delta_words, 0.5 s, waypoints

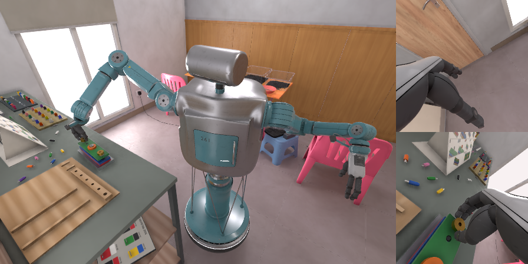R -617 592 833, 1 100 1, -82 0 58, 26, tips 5 26 123, 24 63 124, 7 70 125. L 585 627 538, 0 100 0, 31 0 95, 96, tips 15 12 123, 21 -106 124, 4 -106 125. Base. Camera 676, -1 56 83, 100 1 0

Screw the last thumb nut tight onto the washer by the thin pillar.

R right 1 up 28 away 2 ccw 3 open 55t510471501i499533501m499530500 L right 0 B500500500
